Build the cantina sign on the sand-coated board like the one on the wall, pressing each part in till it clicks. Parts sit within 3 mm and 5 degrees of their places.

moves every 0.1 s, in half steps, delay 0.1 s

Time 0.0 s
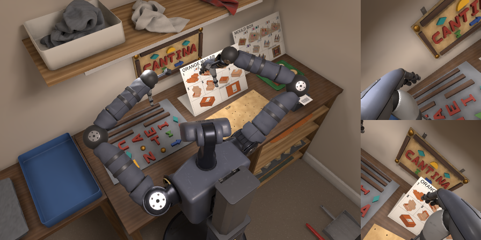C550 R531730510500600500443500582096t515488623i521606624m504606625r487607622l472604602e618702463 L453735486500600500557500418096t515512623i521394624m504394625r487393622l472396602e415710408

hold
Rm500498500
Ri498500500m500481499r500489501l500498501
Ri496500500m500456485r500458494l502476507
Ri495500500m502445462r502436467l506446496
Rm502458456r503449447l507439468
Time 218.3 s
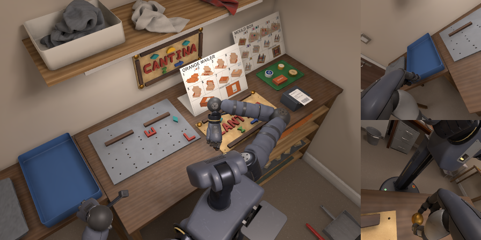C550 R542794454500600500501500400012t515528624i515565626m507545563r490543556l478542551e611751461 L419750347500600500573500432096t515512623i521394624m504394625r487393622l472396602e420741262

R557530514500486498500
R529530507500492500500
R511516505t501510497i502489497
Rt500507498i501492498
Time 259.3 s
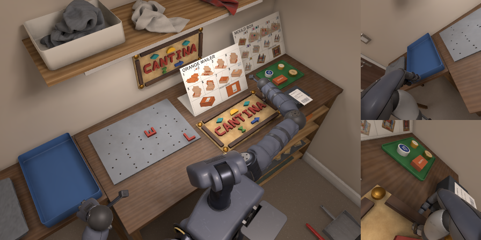C550 R625805542499600499580501560011t516528624i515564625m507545563r490542556l478541551e623743449 L419750348500600500573500432096t515512623i521394624m504394625r487393622l472396602e420741262

R498474500491500513500m500500501r500500501
R492480495491500513500t500499500i500502500m500499505r500498503l500499504
R485488490491500513500t500498500m499498507r500499506l500499503
R479496486491500511500i500502500m500498505l501498506
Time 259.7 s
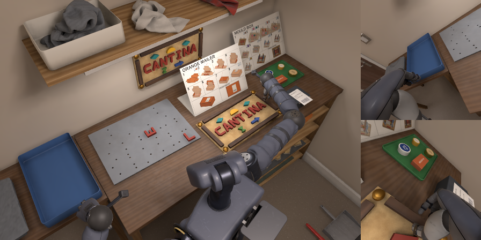C550 R624800542490599492579513560013t516527624i515566625m507544565r490541557l478541552e623743450 L419750347500600500573500432096t515512623i521394624m504394625r487393622l472396602e420741262

R485506488493500507500m499500505r500500503l501499504
R493512493m500501504r500500502l501499504
R498520498r500500502
R500524500r500500502
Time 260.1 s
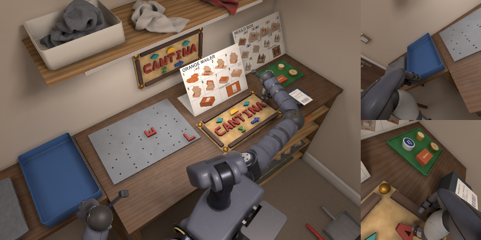C550 R621801539484598488578520559015t515526624i515568625m506543572r490540563l479539558e623744450 L419750347500600500573500432096t515512623i521394624m504394625r487393622l472396602e420741262

R498532500m500500501r500500502l500500501
R498538500i499503501r500500502
R496538500
Ri499507503
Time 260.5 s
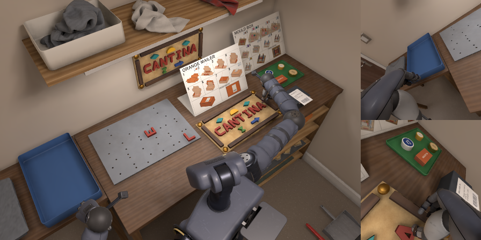C550 R622802540485598490579518559012t515526624i516563623m507543573r490540565l478539559e623743450 L419750347500600500573500432096t515512623i521394624m504394625r487393622l472396602e420741262

Ri498510503
Ri498512504
Ri498514504
Ri498516504
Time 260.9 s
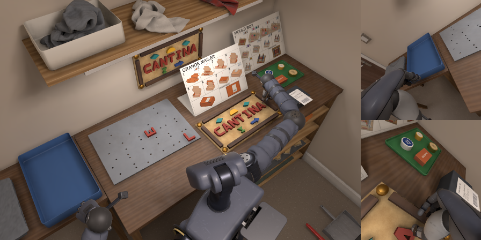C550 R622802539485598491579518559011t515526624i516560623m507543574r490540566l478539559e623743450 L419750347500600500573500432096t515512623i521394624m504394625r487393622l472396602e420741262

Ri497518504
Ri497519504
Ri497521504
Ri497522504
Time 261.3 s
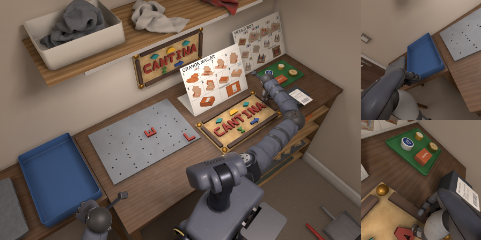C550 R621802539485598491579518559011t515526624i516561623m507543574r490540566l478539559e623743450 L419750346500600500573500432096t515512623i521394624m504394625r487393622l472396602e420741262

R496532502t500494501i498529503
R496520504t500486501i499541500
R498506504t500478500i500552495m500500501
R501494506t500474500i502561489
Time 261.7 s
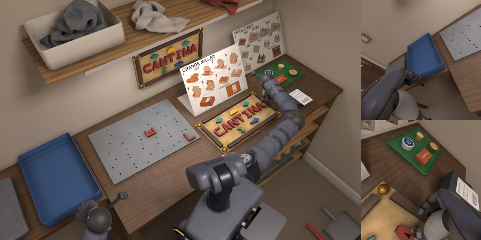C550 R620801539485598490579518559019t515520625i516565625m506543574r490540566l478539559e623743450 L419750346500600500573500432096t515512623i521394624m504394625r487393622l472396602e420741262

R506482505t500475498i503552484
R500458502t500483498i501504499
R498440496i499485508
R496424496i498481510e498504504
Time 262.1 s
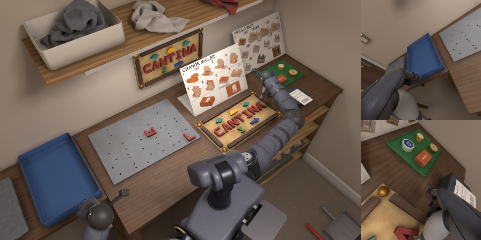C550 R621797540484598488578520559079t515490624i517625614m506543574r490540566l478539559e623743450 L420749348500600500573500432096t515512623i521394624m504394625r487393622l472396602e420741262

R491418493502500502500e502506496
R470428477509500507500
R450444458513500509500
R434468442513500509500i500499500
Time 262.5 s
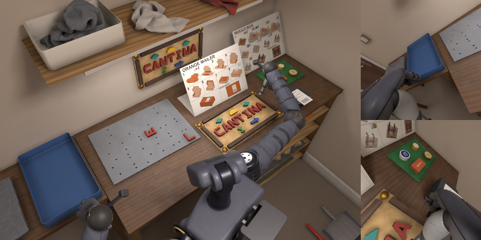C550 R618781537482598491578520560072t515488623i516607623m506543574r490540566l478539559e624743448 L419749348500600500573500432096t515512623i521394624m504394625r487393622l472396602e420741262

R422488441509500507500
R415502446498500500500
R419504453487500493500
R433504465483500490500
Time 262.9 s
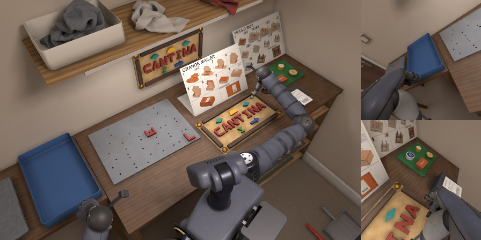C550 R602776526479598497578518560072t515488623i516605624m506543574r490540566l478539559e629740441 L419750347500600500573500432096t515512623i521394624m504394625r487393622l472396602e420741262

R454502475487500493500
R477502487
hold
hold
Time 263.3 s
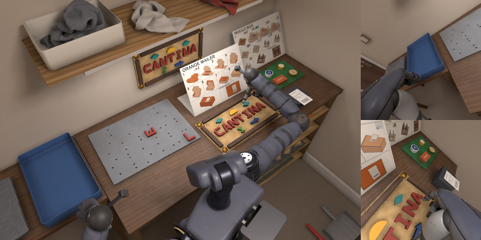C550 R592777520484598489579519559072t515488623i516605623m506543574r490540566l478539559e626741446 L419750347500600500573500432096t515512623i521394624m504394625r487393622l472396602e420741262

hold
hold
hold
hold
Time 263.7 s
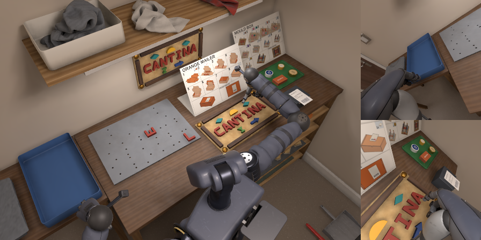C550 R592777520484598489579520559072t515488623i516605623m506543574r490540566l478539559e626741446 L419750348500600500573500432096t515512623i521394624m504394625r487393622l472396602e420741262

hold
hold
hold
hold
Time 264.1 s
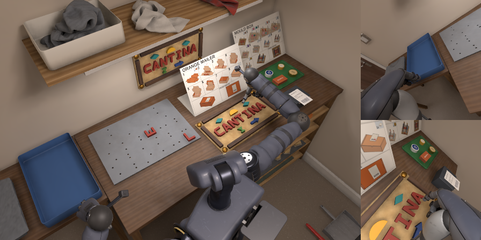C550 R592777520484598489578520559072t515488623i516605623m506543574r490540566l478539559e626741446 L419750348500600500573500432096t515512623i521394624m504394625r487393622l472396602e420741262

hold
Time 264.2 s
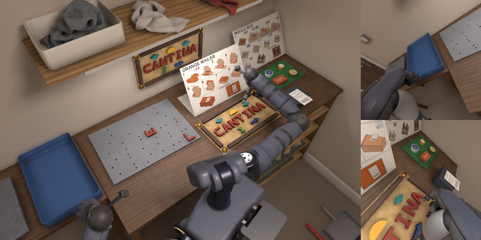C550 R592777520484598489578520559072t515488623i516605623m506543574r490540566l478539559e626741446 L419750347500600500573500432096t515512623i521394624m504394625r487393622l472396602e420741262

hold
hold
hold
hold
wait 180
done
